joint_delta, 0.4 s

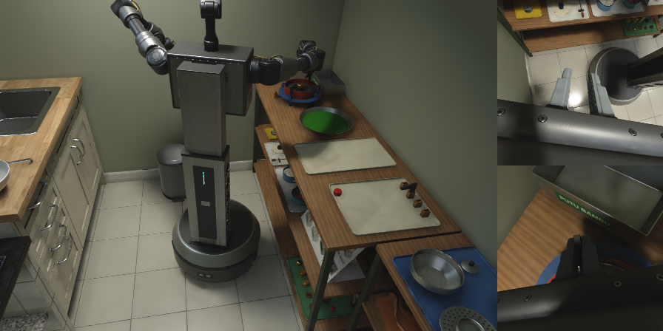R joints 82 36 -85 56 -54 -33 -57, 778 -449 139, 58 -29 -76, -43 -90 1, 8. L joints -48 136 15 119 -3 27 -112, 449 248 196, -2 -64 -77, -100 3 -1, 24. Torso joints 757. Base. Camera -1430 -431 1061, 78 13 -62, 18 -98 2

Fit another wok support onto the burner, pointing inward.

R489498496494516501495492 B500500500
